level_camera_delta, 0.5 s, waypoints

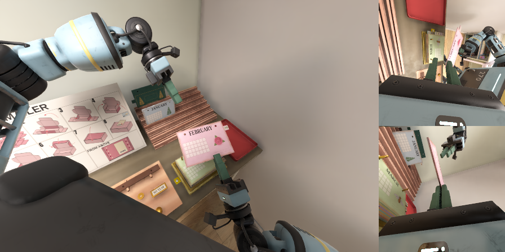R 86 355 194, -31 -35 88, 7 -93 -35, 3. L -41 251 356, 50 76 -41, 29 -60 -75, 22. Base. Head 22 47. Camera 515, 0 73 68, 100 0 0

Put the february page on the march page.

R502549509466476486497 L438525559535488527500 B500500500 E499500
